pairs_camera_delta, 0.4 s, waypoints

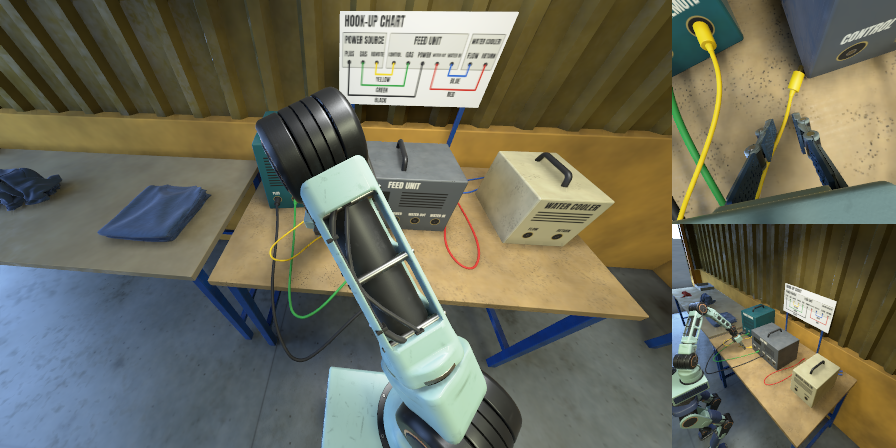R -39 37 846, 5 37 93, 99 9 -9, 31. Base. Camera 663, 0 -69 -72

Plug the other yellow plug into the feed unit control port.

position x=+8 y=-14 z=+13 rotation rx=+1.2 ry=+20.0 rz=+19.4 | base forward=+0 left=+0 turn_left=+0.0
